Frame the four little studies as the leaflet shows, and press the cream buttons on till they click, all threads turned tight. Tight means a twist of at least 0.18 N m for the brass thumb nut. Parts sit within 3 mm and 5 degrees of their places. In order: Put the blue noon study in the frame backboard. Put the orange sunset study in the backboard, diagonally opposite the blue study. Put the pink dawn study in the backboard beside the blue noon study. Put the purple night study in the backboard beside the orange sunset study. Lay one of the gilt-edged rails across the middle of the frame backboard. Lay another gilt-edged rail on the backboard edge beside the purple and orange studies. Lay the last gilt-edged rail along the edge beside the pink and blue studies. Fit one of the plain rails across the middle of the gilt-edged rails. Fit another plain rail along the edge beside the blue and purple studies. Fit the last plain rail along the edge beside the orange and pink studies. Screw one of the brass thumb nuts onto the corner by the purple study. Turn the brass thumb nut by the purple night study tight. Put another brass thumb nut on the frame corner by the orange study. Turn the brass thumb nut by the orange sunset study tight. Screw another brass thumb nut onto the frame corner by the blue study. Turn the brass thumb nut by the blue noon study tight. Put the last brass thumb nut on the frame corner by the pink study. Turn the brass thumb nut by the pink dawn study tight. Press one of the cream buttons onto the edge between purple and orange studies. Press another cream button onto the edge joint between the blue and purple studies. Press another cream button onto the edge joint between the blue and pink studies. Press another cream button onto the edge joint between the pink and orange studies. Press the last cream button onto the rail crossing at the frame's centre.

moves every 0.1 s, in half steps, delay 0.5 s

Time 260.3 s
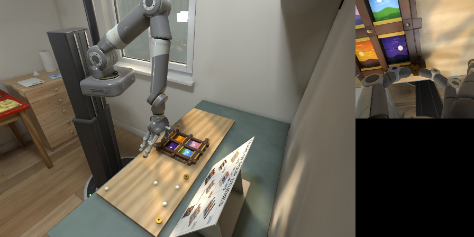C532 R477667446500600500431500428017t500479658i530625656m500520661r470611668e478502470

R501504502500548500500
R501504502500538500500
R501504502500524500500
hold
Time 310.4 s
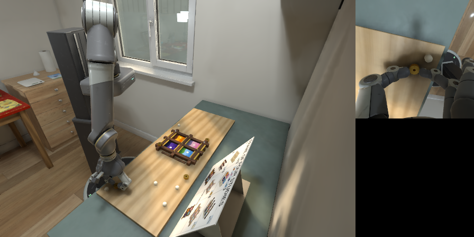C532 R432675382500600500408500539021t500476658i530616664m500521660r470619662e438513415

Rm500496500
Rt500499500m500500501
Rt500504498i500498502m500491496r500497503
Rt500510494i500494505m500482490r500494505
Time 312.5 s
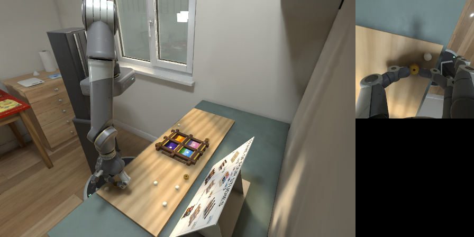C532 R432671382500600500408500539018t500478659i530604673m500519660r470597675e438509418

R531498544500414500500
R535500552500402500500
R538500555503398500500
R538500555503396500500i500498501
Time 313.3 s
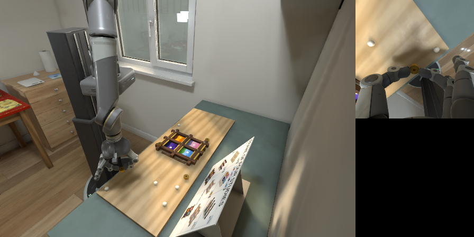C532 R439658393500600500404500472018t500478659i530601674m500519660r470594676e437496428

R536500553502398499500
R536500556500396500500
R538500555500396500500
R538500555501396502500
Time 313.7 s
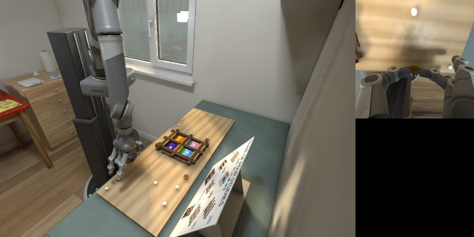C532 R447658405500600500454500411018t500478659i530599675m500519660r470594676e438494431

R538500555501398502500
R538500555502396499500
R536498553502396499500
R535498555500398500500
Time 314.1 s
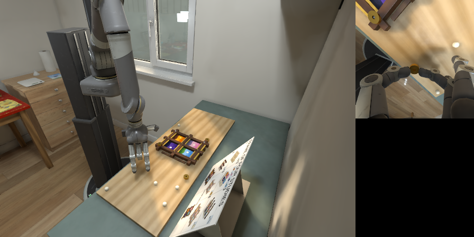C532 R456658417500600500532500405018t500478659i530599675m500519660r470594676e442492434

R538500555500398500500e531500529
R538500555500396500500e527502524
R536500553500396500500e523502523
R536500553500398500500e520502520
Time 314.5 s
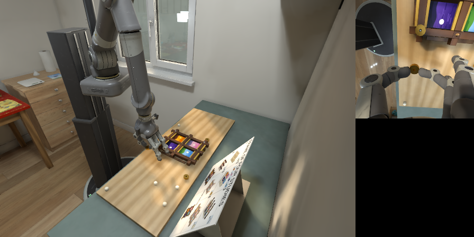C532 R464658429500600500591500458018t500478659i530599675m500519660r470594676e448492440

R539500556500398500500e516504512
R538500555500396500500
R536500553502396499500
R536500553502398499500
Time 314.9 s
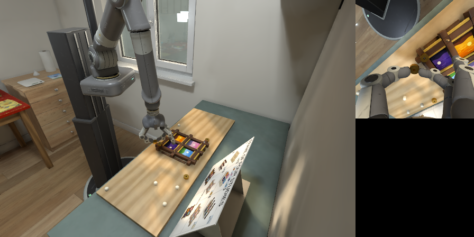C532 R472658442500600500593500537018t500478659i530599675m500519660r470594676e454492446

R538502555500396500500
R538504555500396500500
R538506555502396499500
R538508552502398499500
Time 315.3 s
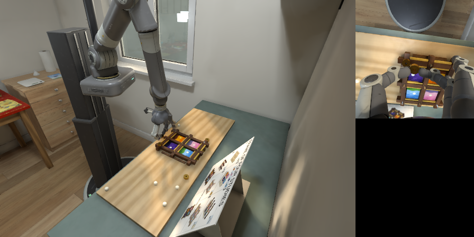C532 R480658454500600500538501593018t500478659i530599675m500519660r470594676e458493449

R535512552500402500500
R531510544500416500500
R522508534500436500500
R514504519500460497500
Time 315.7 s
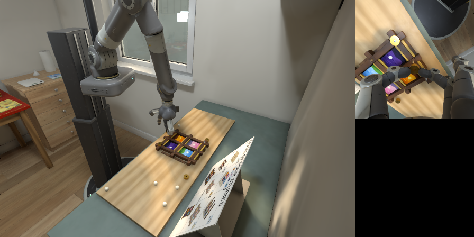C532 R488659466500600500460500592018t500478659i530599675m500519660r470594676e462496449

R505502509502480499500
R501500504
R500500500500500500500
Rt500517488i500499500m500476487
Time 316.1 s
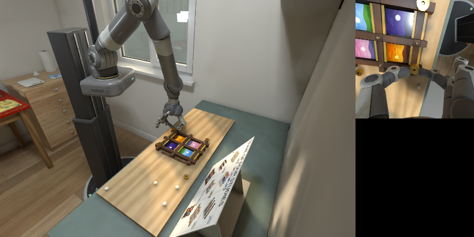C532 R496661477500600500409500541018t500478659i530599675m500519660r470594676e468501450

hold
R500500500500500500500
Rt500517489i500497501
Ri500508496r500508497
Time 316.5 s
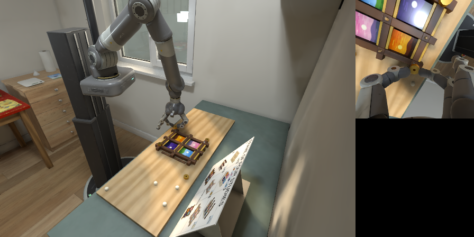C532 R498662480500600500402500522018t500478659i530599675m500519660r470594676e469502451

Ri500515491r500515492
Rm500475485r500515492
Ri500514490r500514491
Ri500514490r500514490
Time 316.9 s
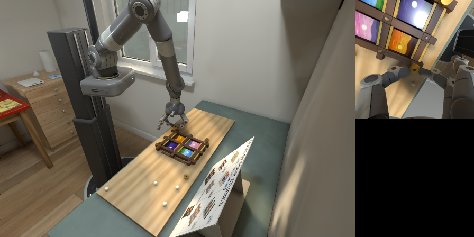C532 R498662480500600500402500522018t500478658i530598675m500519661r470594676e469502451

Ri500511491r500513490
Ri500509493r500511491
Rr500507494
hold
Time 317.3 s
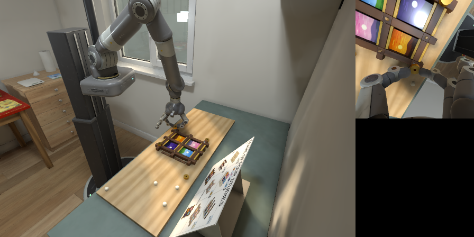C532 R498662480500600500402500522018t500479658i530609668m500520661r470607670e469502451

hold
R502502499
R503506497
R503514500
